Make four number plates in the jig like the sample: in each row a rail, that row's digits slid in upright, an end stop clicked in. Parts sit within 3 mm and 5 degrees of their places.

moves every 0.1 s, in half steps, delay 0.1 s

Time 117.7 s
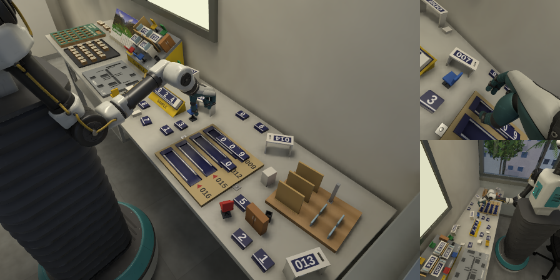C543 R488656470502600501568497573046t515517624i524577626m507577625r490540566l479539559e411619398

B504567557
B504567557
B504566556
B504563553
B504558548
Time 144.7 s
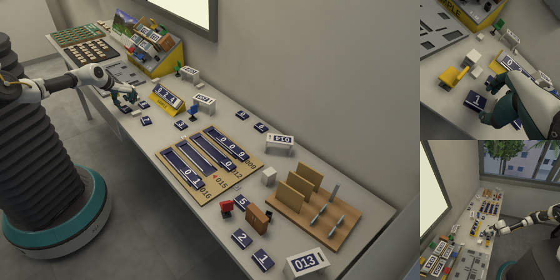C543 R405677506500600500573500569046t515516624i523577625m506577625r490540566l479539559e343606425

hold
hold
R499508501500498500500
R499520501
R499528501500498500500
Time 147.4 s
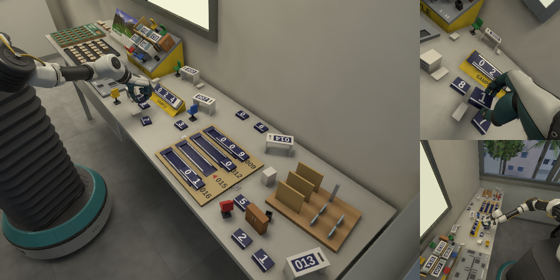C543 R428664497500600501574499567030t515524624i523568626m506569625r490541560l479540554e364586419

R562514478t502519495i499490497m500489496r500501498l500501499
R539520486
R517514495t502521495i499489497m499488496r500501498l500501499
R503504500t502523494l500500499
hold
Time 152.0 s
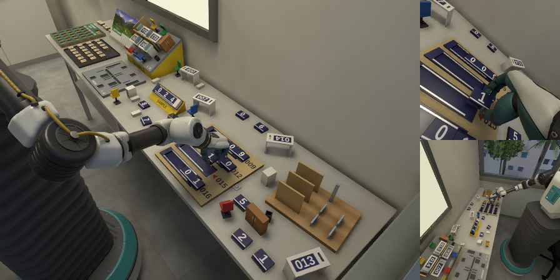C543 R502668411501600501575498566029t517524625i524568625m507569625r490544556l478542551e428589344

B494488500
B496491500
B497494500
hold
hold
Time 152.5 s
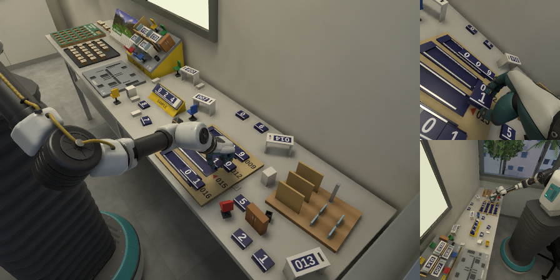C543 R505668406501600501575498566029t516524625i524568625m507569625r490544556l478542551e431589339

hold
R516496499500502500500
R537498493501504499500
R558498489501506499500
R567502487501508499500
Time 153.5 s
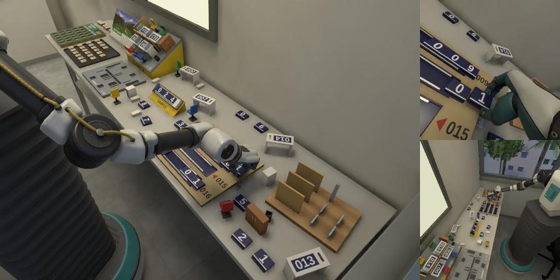C543 R524675403503600503580496561029t516524625i524568625m507569625r490544556l478542551e436596356

hold
R496496501500502500500
hold
hold
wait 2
R497494500
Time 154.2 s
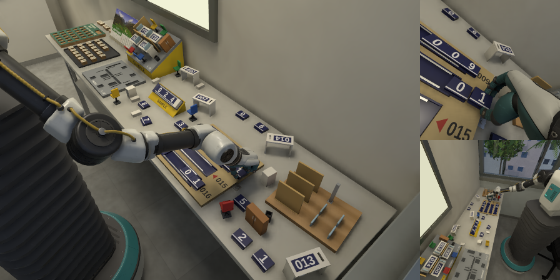C543 R525677402503600503580496560029t516524625i524568625m507569625r490544556l478542551e436597359

hold
hold
R497494500
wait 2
R499506499
R500514500501498499500
R497514503
R496506507501500499500
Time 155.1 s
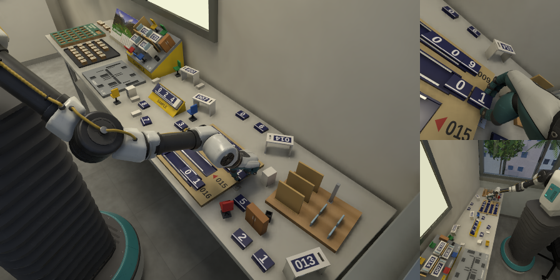C543 R525680402503600503579496561029t516524625i524568625m507569625r490544556l478542551e436597361

R485502516
R475496529
R469496534
R471496533
R472496534
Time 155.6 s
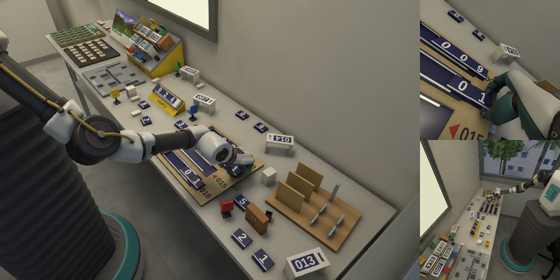C543 R521680408503600504580495560029t516524625i524568625m507569625r490544556l478542551e433600362

R473496533
R478496526
R484496518
R491496508
hold
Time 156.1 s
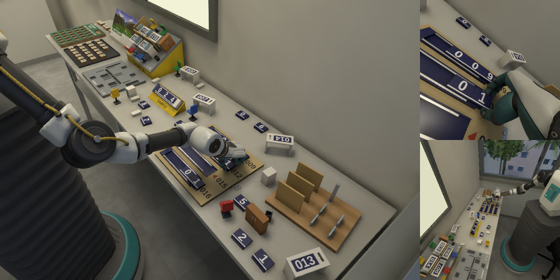C543 R516680415503600504580495560029t516524625i524568625m507569625r490544556l478542551e430603362

hold
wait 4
R497498500t501512498i499494499m500493498
Rt500499500i500499500m500499500
Rt500498500i500502500m500502500
Rt500496500i500504500m500505500
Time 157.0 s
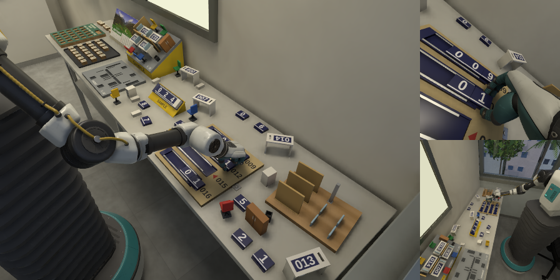C543 R516681414503600504580495560031t516523625i524568626m507569626r490544556l478542551e430603362

Rt500490500i500511500m500511500r500499502l500499501
Rt500485500i500514500m500512500r500498506l501498504
Rt500485499i500510500r500499504l500499503
Rt499489499r500497504l501499505
Rt499494499r500498504l500500503
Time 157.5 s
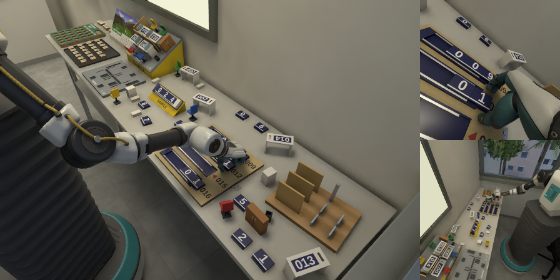C543 R516681414503600504580495560058t516510625i524583626m507582626r490542560l478540554e430603362

R499496501i499500500r500499505l500500503
R499484501500506500500t500500499l500500502
R499460501499518501500t500502500
R499438501499528501500t500505501
R497428500497532503500t500505501l501499501
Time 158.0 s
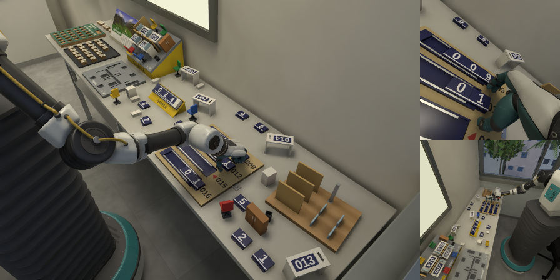C543 R516677414503600503583496555063t515505623i523583626m507583626r490540566l478540558e430603360

R497428500497534503500
R497426500497536503500t500502500
R497434497498534504500
R496448490498530504500
R498468489499520501500
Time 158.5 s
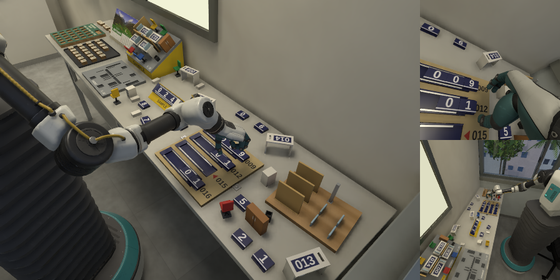C543 R516659414501600501596499527058t515510624i523583626m507583626r490540566l479539559e432598352

R497484494499510501500
hold
R499496501500500500500
hold
R497498500
B502500503
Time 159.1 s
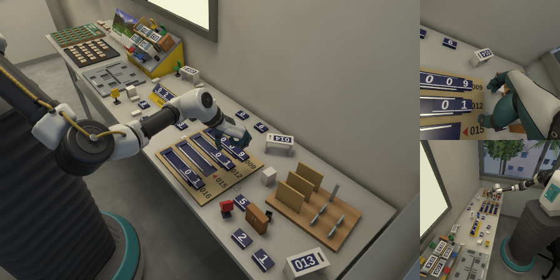C543 R516655412500600500598500518058t515510624i523583626m507583626r490540566l479539559e434596351

B507502513
B514506527
B521510540
B528513552
B533515561
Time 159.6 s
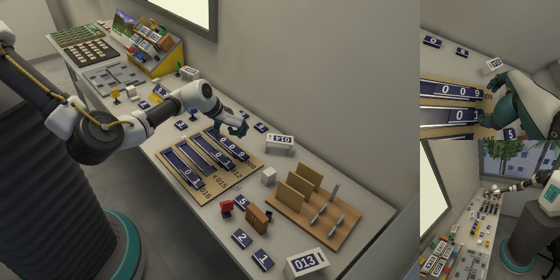C543 R515655430500600500597500525058t515510624i523583626m507583626r490540566l479539559e437596364

B536517568
B538518573
B539519575
B538518573
B536517569
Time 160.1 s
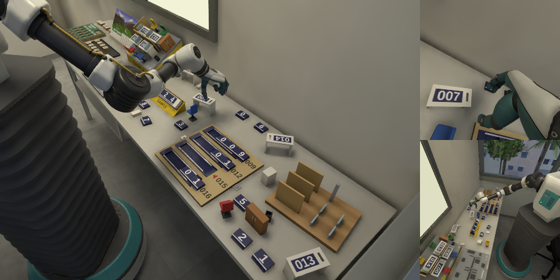C543 R501656497500600500587500549058t515510624i523583626m507583626r490540566l479539559e443596412

B533515562
B529513554
B522510542
B515507528
B508503515
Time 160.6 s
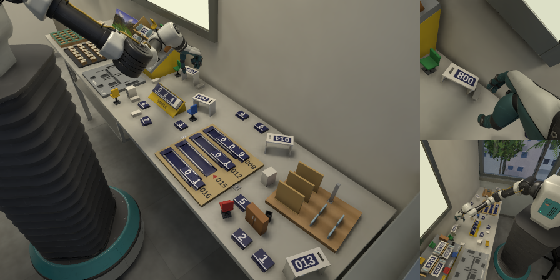C543 R476656549500600499574500567058t515510624i523583626m507583626r490540566l479539559e438595453

hold
hold
hold
hold
hold
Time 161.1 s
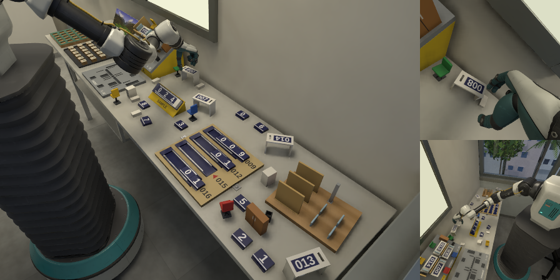C543 R473656553500600500573500569058t515510624i523583626m507583626r490540566l479539559e437595457

hold
hold
hold
R502496498
R520496497
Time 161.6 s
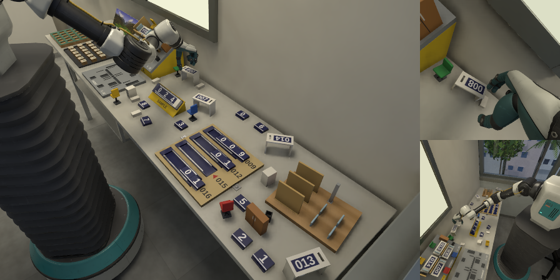C543 R472656554500600500573500569058t515510624i523583626m507583626r490540566l479539559e437596458

R539500493500502500500
R552518493
R552540493500504500500
R536562496
R518570497
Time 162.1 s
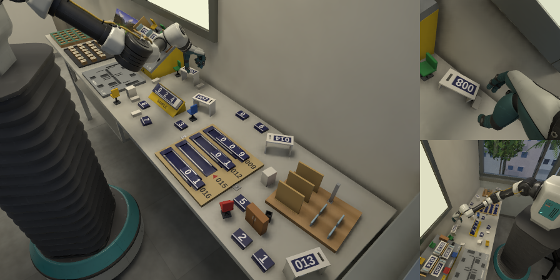C543 R483660552499600500574501567058t515510624i523583626m507583625r490540566l479539559e437595460

R504562499
R498548500
R496524499
R498506498
hold
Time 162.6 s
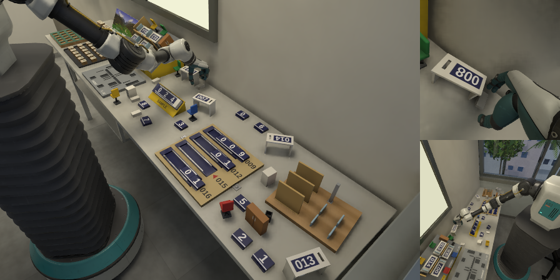C543 R485675552499600500574501567058t515510624i523583626m507583626r490540566l479539559e429602468

hold
hold
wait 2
R496494499
hold
hold
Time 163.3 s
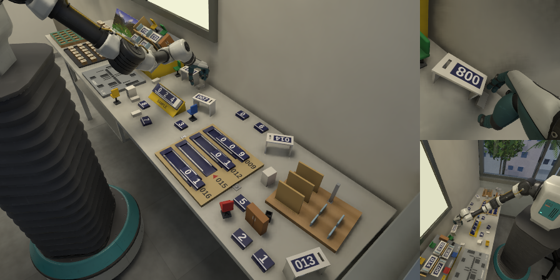C543 R485675552500600500574500567058t515510624i523583626m507583625r490540566l479539559e428602468

hold
R505506505500496500500t500504500i500496500m500496500
R510516510502494500500
R508524511502496500500t500501500i500500499m500499500
R503524504t500508499i500497499m500496499r500500499l500500499
R498520500t500501500i500499500m500499500r499500500l500500501
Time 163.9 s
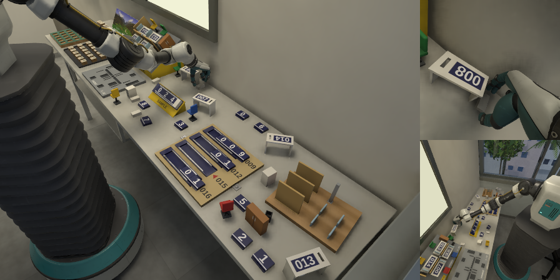C543 R487679553500600500572500569052t515513624i523580626m507580626r490540566l479539559e426602473

R498512498t500508499i500495500m500495499r500500499l500500499
R496504499t500498500i501500500m500501500r500500501l500500501
hold
Ri500502500
R498496498
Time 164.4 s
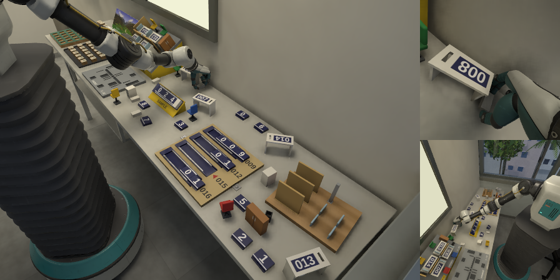C543 R487683554500600500572500569046t515517624i524578625m507578625r490540566l479539560e424603477

hold
hold
Rt500506500i500494500m500494500
Rt500504500i500498500m500498500r500500499
Rt501520497i499491499m499491498r500500498l500500498
Rt500503500i500496500m500495500r500500499l501500500
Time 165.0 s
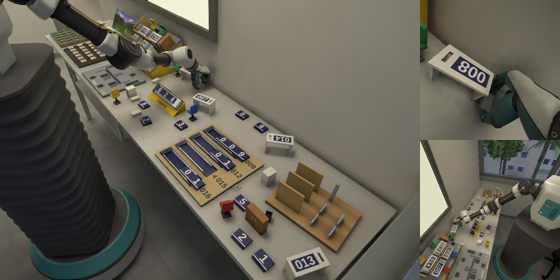C543 R487683554500600501572500569041t515520624i523575625m507576625r490540566l479539560e424603477

Rt500502500i500498500m500498500
Rt502521495i499489498m500489497r500500499l500500499
Rt504540485i498481495m499482493r500500497l500500497
Rt505546479i498476493m499478491
R498492498r500500497l501501497
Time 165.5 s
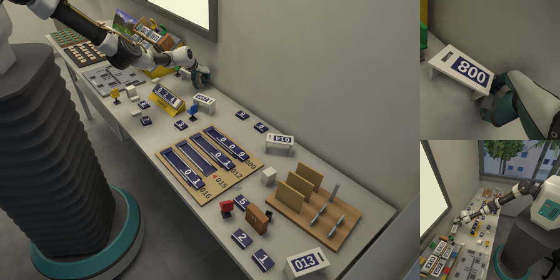C543 R487683554500600500572500569036t515523624i523574625m506574625r490540563l479539557e424603477

R498472498t505546478i498474492m499475490r500500497
R498448498500498500500l501501498
R499426496r500500497l500500498
R499414492500496500500
R498406488500490500500t506545479m498476491r500501497l500500498
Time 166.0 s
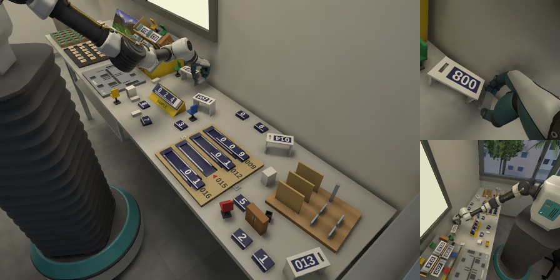C543 R487671553500600501571500570035t514523624i524573625m507574625r490540559l479540554e429601470

R497408484500484500500t506544480i497476493l500501498
R496432478500478500500
R495460472500470502500t506542482i497477494m500478492r499501499l500501499
R495486470500468502500t506540483i497478494m500479492
R495498472500472500500r500502499
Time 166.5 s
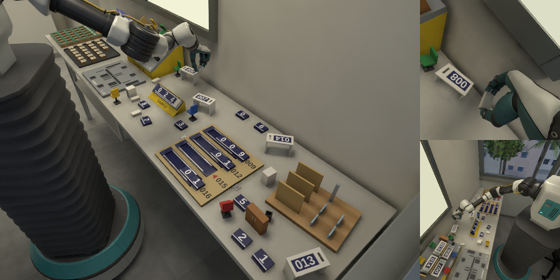C543 R487655548500600501556499583036t515523624i524573625m507573625r490541557l478541551e446584455

R495500483500482500500t505540483
hold
hold
Rt504541482i498477493
hold
B497498496
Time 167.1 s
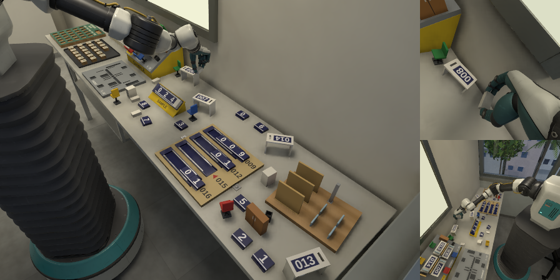C543 R486656545500600501547499588036t516523624i523574625m507573625r490543556l478542551e449578452

B491495488
B484491478
B478488470
B472486464
B468484458
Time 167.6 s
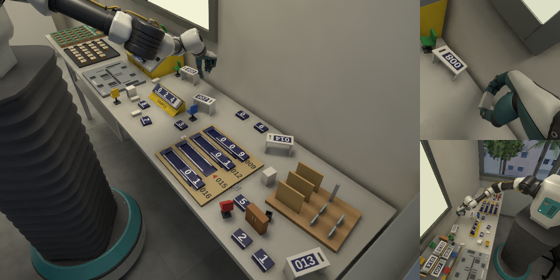C543 R496656531500600500552500585036t516523624i523573625m507573625r490543556l478542551e453578439

B465482453
B462480450
B461480449
B462481449
B463482451
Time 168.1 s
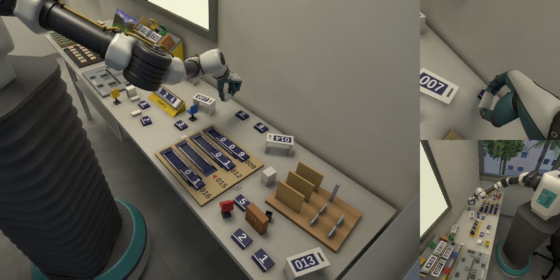C543 R519656481500600501566500575036t516523624i523573625m507573625r490543556l478542551e460578398

B465482453
B469484459
B474486465
B479489472
B486492480
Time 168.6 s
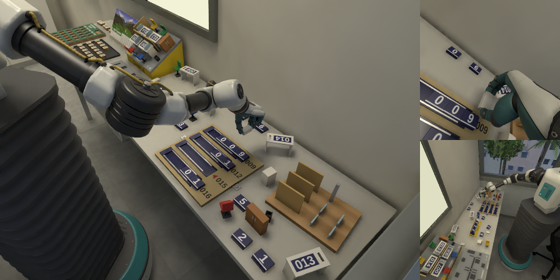C543 R531655431500600501578499563036t516523624i523573625m507573625r490543556l478542551e461578360

B492496489
Rt503542482i499477493
hold
hold
hold
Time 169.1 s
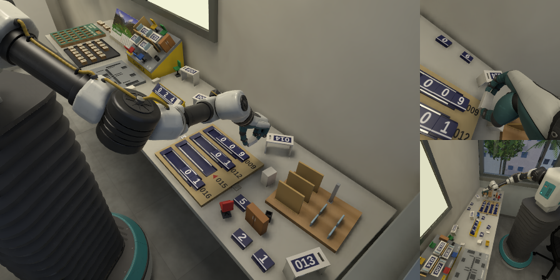C543 R533655420500600501580499560035t514523624i524573625m507574625r490543556l478542551e459578352

Rt505540483i497479494
hold
hold
hold
hold
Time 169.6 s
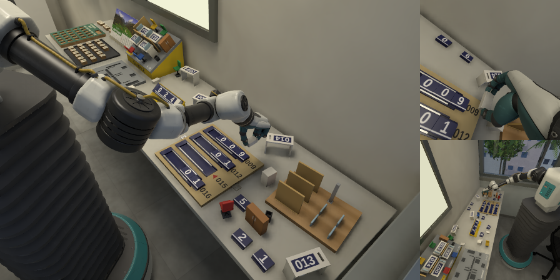C543 R533656420500600501580499560036t514523624i524573625m507574625r490543556l478542551e460578351

R499518498
R502542496
R500564497
R497574500t506541483
R496568501
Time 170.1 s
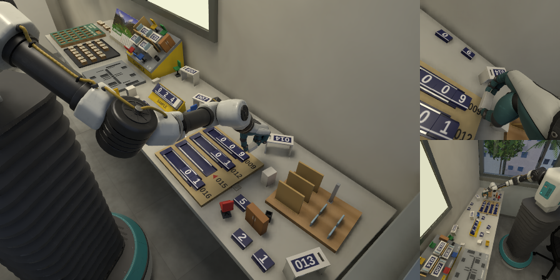C543 R534664419500600501580500560036t514523624i524573625m507574625r490543556l478542551e456587356

R497552502
R497526502
hold
hold
hold
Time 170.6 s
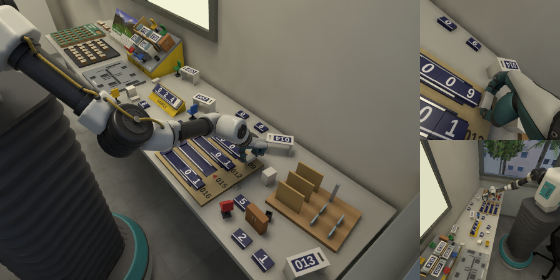C543 R533676420500600501580500560036t515523624i524573625m507573625r490543556l478542551e451596365

hold
R497496500
hold
R497496500
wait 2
R496504498
R496512498501502502500
R494512502
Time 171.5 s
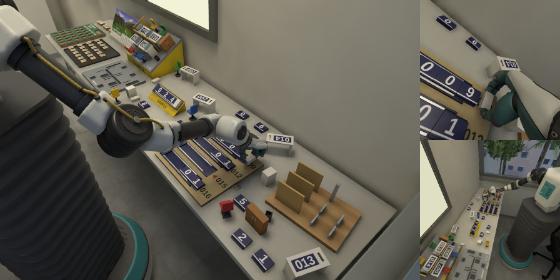C543 R533677419500600501580499560036t515523624i524573625m507573625r490543556l478542551e451596365

R492508506
R486504515t506541483i498478494
R480498524
R475496530
R473496531
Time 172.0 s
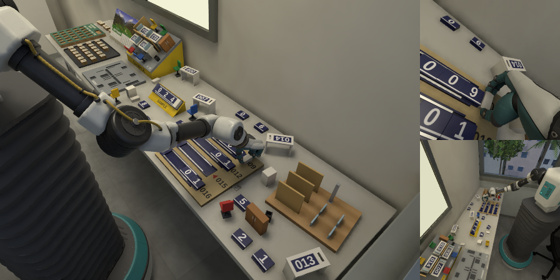C543 R531679423499600501580500559036t516523624i524573625m507573625r490543556l478542551e449599367

R473496531
R476496529
R480496524
R487496516t505540483i497479494m498480493
R491498509
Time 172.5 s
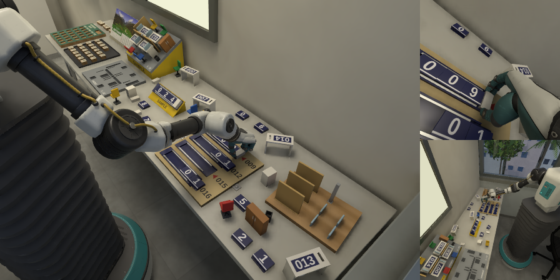C543 R525679430499600501581500559036t516523624i524573625m507573625r490543556l478542551e446602368

hold
R497504500t505541482i498477494m500479493
R497512500t506542481i499477493m500479492
R497520500
R496528498
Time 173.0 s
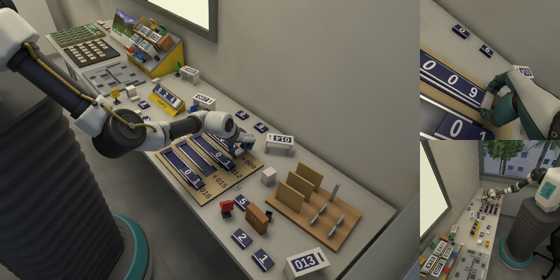C543 R525680431500600502580499560036t516522624i524573625m506573625r490543556l478542551e446603369

R494534499t504544480m499479492
R493540497t505547478i497477493m499478492
R493540497i497477493
hold
Rt506548478
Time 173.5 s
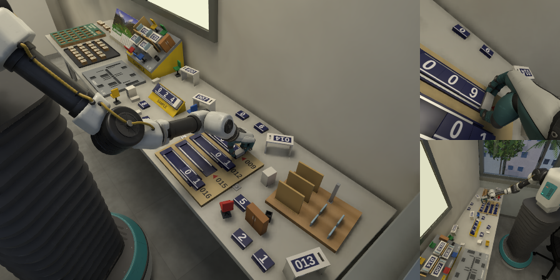C543 R525680431501600502580498560035t515521624i523571625m505571623r490543556l478542551e446603373

hold
R494536495
R495520496500500503500
R496502498500500500500
R496496498
R498494497
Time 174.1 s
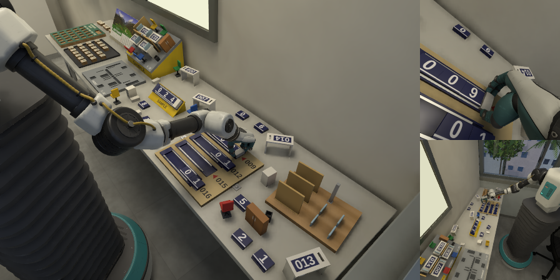C543 R525680431500600501580499560035t515521624i522571625m505571624r490543556l478542551e446603371

R499494496
R501494494
R502496496
R502496496
hold
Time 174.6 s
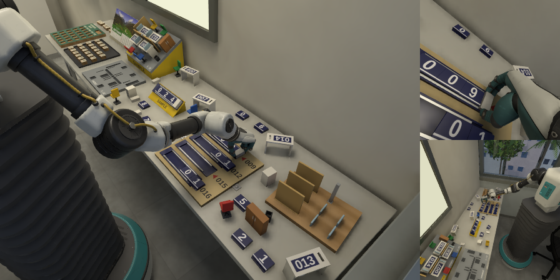C543 R525680431500600502580499560035t516521624i523572625m506571624r490543556l478542551e446602369

Rt505547479
R497496500500500500500
hold
hold
hold
R497496500
